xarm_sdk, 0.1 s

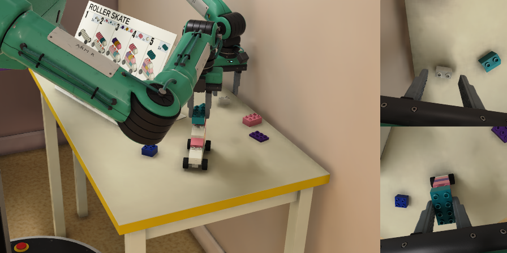R 495 76 118, 1 0 -100, 100 -1 1, 30. L 552 385 46, -1 1 -100, -94 -33 1, 54. Base. Camera 585 -1294 799, -7 88 -47, 100 10 3
right.set_servo_cartesian([494.8, 76.3, 118.4, 179.3, -0.2, 89.5])
right.set_gripper_position(235)
left.set_servo_cartesian([552.0, 385.1, 45.7, 179.4, 0.6, -70.5])
left.set_gripper_position(421)
base.move(0.0, 0.0, 0.0)

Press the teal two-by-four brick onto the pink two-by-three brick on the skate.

right.set_servo_cartesian([495.5, 76.3, 118.6, 179.2, -0.2, 89.5])
right.set_gripper_position(162)
left.set_servo_cartesian([551.9, 385.2, 45.8, 179.5, 0.6, -70.5])
base.move(-0.1, 0.0, 0.0)
